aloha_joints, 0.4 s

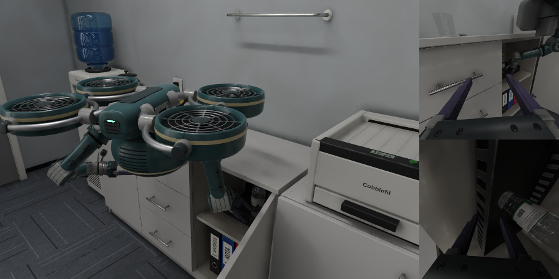R joints -8 14 -20 89 -31 -73 153, 287 -309 485, 33 -56 -76, 74 -35 58, 51. L joints -47 30 26 107 131 -72 74, 198 196 700, 50 -86 -11, -86 -51 2, 80. Torso joints 348. Camera -889 -497 1357, 88 28 -38, 30 -95 0
[-0.814, 0.524, 0.448, 1.863, 2.281, -1.252, 1.287, 1.00, -0.135, 0.251, -0.355, 1.559, -0.543, -1.278, 2.677, 0.64, 0.348]

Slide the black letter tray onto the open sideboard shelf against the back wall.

[-0.809, 0.525, 0.445, 1.862, 2.280, -1.250, 1.289, 1.00, -0.135, 0.249, -0.355, 1.573, -0.551, -1.285, 2.675, 0.63, 0.348]
